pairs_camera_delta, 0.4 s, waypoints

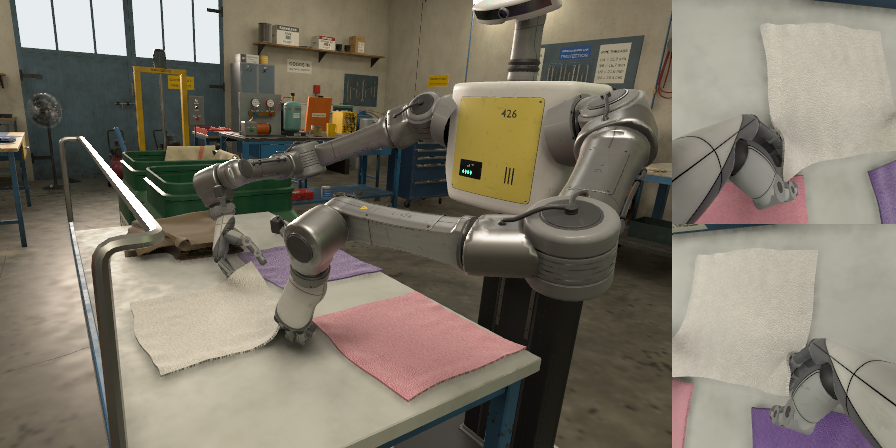R -193 106 1051, 82 58 1, -58 82 -5, 30, tips 15 28 134, 25 74 136, 7 74 135, -11 74 131. L -58 167 851, 20 30 93, 49 -86 17, 30, tips 15 -27 134, 25 -73 135, 7 -74 135, -12 -74 131. Base. Camera 1236, 4 -96 -26

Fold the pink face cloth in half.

R: position x=-27 y=-20 z=+38 grip=+1 thumb thumb_x=-1 thumb_y=-2 thumb_z=+0 index index_x=+0 index_y=+2 index_z=+0 middle middle_x=+0 middle_y=+2 middle_z=+0 ring ring_x=+0 ring_y=+2 ring_z=+0 | L: position x=+28 y=+5 z=-43 grip=-1 thumb thumb_x=+0 thumb_y=+1 thumb_z=+0 index index_x=+0 index_y=-2 index_z=+0 middle middle_x=+0 middle_y=-1 middle_z=+0 ring ring_x=+0 ring_y=-2 ring_z=+0 | base forward=+0 left=+0 turn_left=+0.0
